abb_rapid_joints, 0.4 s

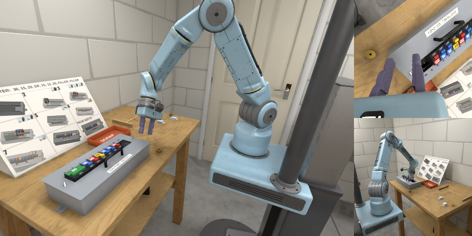R joints -48 33 -35 118 48 64 -33, 448 248 1029, -10 48 -87, 31 85 43, 34. Torso joints 595. Camera 104 747 1325, 35 -86 -37, -91 -40 6
MoveAbsJ [-47.6,32.7,-35.0,118.2,47.6,63.5,-32.6], vmax, fine, tool0;
g_MoveTo 34.4;
Set_torso [595.4];

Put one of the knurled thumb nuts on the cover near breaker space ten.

MoveAbsJ [-41.0,35.7,-35.5,121.4,50.0,74.0,-20.9], vmax, fine, tool0;
